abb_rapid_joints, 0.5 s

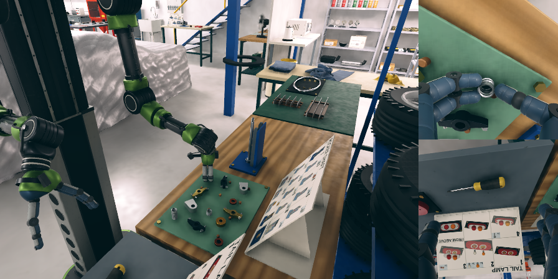R joints 0 -41 137 -44 -68 -70, 335 -290 1079, 57 0 -82, 0 100 0, 126, tips 0 -75 146, 12 74 147, -12 74 147. L joints -5 0 83 -36 -101 -60, 431 258 892, 5 3 -100, -42 91 0, 15, tips 0 16 129, 12 -16 131, -12 -16 131. Torso joints 829. Base. Camera 875 -511 1581, -44 75 -49, 86 51 1
T_ROB_R: MoveAbsJ [-0.3,-41.2,137.2,-43.6,-68.3,-70.3], vmax, fine, tool0;
T_ROB_R: g_MoveTo 126.1;
T_ROB_R: Set_thumb [0.0,-74.9,145.6];
T_ROB_R: Set_index [11.5,73.7,146.7];
T_ROB_R: Set_middle [-11.5,73.7,146.7];
T_ROB_L: MoveAbsJ [-5.1,-0.1,82.7,-36.1,-100.9,-60.0], vmax, fine, tool0;
T_ROB_L: g_MoveTo 15.3;
T_ROB_L: Set_thumb [0.0,16.4,129.5];
T_ROB_L: Set_index [11.5,-16.0,130.6];
T_ROB_L: Set_middle [-11.5,-16.0,130.7];
Set_torso [829.1];
Set_base [0.0,0.0,0.0];

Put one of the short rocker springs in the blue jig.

T_ROB_R: Set_thumb [0.0,-74.8,145.6];
T_ROB_R: Set_index [11.5,73.6,146.8];
T_ROB_R: Set_middle [-11.5,73.6,146.8];
T_ROB_L: MoveAbsJ [-5.1,-0.1,82.7,-36.1,-100.8,-59.9], vmax, fine, tool0;
T_ROB_L: g_MoveTo 0.0;
T_ROB_L: Set_thumb [0.0,9.5,126.0];
T_ROB_L: Set_index [11.5,-11.0,128.3];
T_ROB_L: Set_middle [-11.5,-11.0,128.2];
Set_base [0.0,-0.1,0.0];
